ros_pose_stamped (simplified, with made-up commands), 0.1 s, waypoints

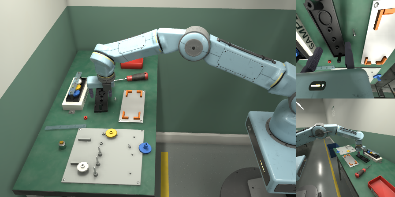R 754 -153 40, 2 -12 -99, -99 -14 -1, 63. Base. Camera 555 698 741, 3 -76 -65, -100 -4 0
pose: {position: {x: 0.7541, y: -0.1532, z: 0.0403}, orientation: {x: 0.753, y: -0.655, z: 0.050, w: 0.039}}
gripper: {position: 0.0630}
base: {forward: 0.0000, left: 0.0000, turn_left: 0.000}

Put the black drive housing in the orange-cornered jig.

pose: {position: {x: 0.7588, y: -0.1643, z: 0.0224}, orientation: {x: 0.753, y: -0.655, z: 0.050, w: 0.038}}
base: {forward: 0.0004, left: 0.0000, turn_left: 0.000}
